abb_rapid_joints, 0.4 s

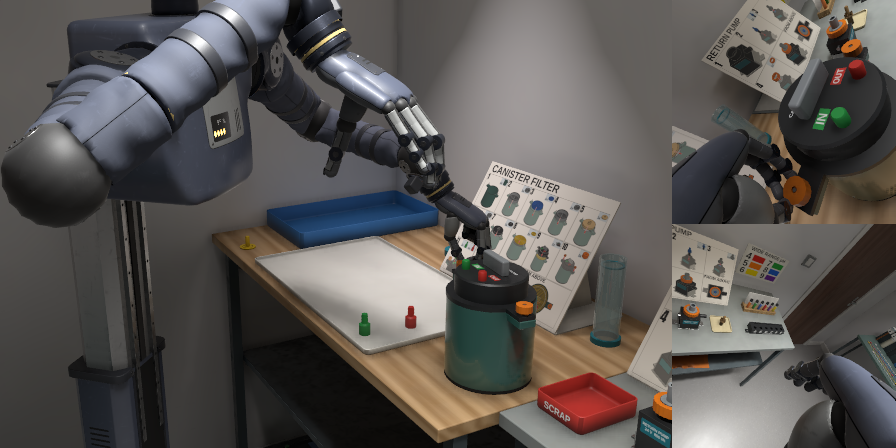R joints 75 68 -43 129 -105 99 -128, 448 -277 1362, 0 0 -100, 100 0 0, 96, tips 15 -12 123, 21 106 124, 4 106 125, -13 107 122, -28 104 102. L joints 0 62 -22 118 32 -56 41, 457 337 1033, 0 1 -100, -100 3 0, 5, tips 8 -38 122, 25 -63 126, 6 -53 121, -10 -43 56, -22 -42 51. Torso joints 922. Base. Camera 667 -1116 1578, -29 91 -31, 95 31 -1
T_ROB_R: MoveAbsJ [74.9,67.6,-42.8,129.1,-105.4,98.9,-127.5], vmax, fine, tool0;
T_ROB_R: g_MoveTo 96.0;
T_ROB_R: Set_thumb [14.9,-12.0,123.1];
T_ROB_R: Set_index [21.1,105.6,124.2];
T_ROB_R: Set_middle [3.9,106.3,125.3];
T_ROB_R: Set_ring [-12.5,106.7,121.6];
T_ROB_R: Set_little [-28.1,104.4,102.2];
T_ROB_L: MoveAbsJ [0.2,62.1,-21.6,117.6,32.1,-56.3,40.5], vmax, fine, tool0;
T_ROB_L: g_MoveTo 5.0;
T_ROB_L: Set_thumb [8.4,-38.0,122.0];
T_ROB_L: Set_index [25.2,-63.4,125.8];
T_ROB_L: Set_middle [5.8,-52.6,120.7];
T_ROB_L: Set_ring [-10.1,-43.1,55.9];
T_ROB_L: Set_little [-21.9,-42.1,51.2];
Set_torso [922.2];
Set_base [0.0,0.0,0.0];

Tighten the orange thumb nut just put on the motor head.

T_ROB_R: MoveAbsJ [74.8,67.8,-42.7,129.0,-105.3,98.7,-127.7], vmax, fine, tool0;
T_ROB_L: MoveAbsJ [0.5,61.8,-21.8,117.8,32.0,-56.7,40.6], vmax, fine, tool0;
T_ROB_L: g_MoveTo 17.7;
T_ROB_L: Set_thumb [15.2,-28.3,123.6];
T_ROB_L: Set_index [24.9,-67.3,125.3];
T_ROB_L: Set_middle [5.8,-68.1,125.0];
T_ROB_L: Set_ring [-10.0,-41.4,61.5];
T_ROB_L: Set_little [-21.4,-40.5,55.3];
